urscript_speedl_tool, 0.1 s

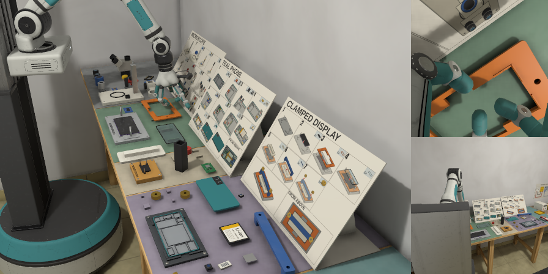R -151 704 1691, 11 99 -1, -92 10 -37, 34, tips 0 -25 132, 113 -37 129, 15 20 132, -14 20 133, -113 -37 129. Base. Camera 747, 0 46 89, 100 1 0

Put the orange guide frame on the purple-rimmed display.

speedl(in_tool([0.007, -0.015, 0.084, -0.24, -0.14, 0.00]), a=5)
rq_move(201)
set_thumb([0.000, 0.000, 0.000])
set_index([0.000, 0.000, 0.000])
set_middle([0.000, 0.000, 0.000])
set_ring([0.000, 0.000, 0.000])
set_little([0.000, 0.000, 0.000])
set_base([0.000, 0.000, 0.00])
